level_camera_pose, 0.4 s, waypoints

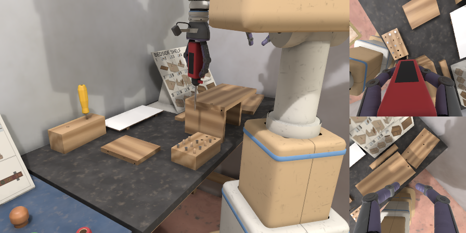R 310 99 1044, -8 93 37, 98 0 20, 34, tips 0 -26 146, 0 25 146. L 68 171 845, -1 100 0, -53 0 85, 34, tips 0 25 144, 0 -25 146. Base. Camera 430, 0 36 93, 100 0 0
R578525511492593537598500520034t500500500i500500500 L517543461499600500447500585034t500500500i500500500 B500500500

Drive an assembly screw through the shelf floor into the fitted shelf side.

L528542461500600500451500587019t500456473i500558453
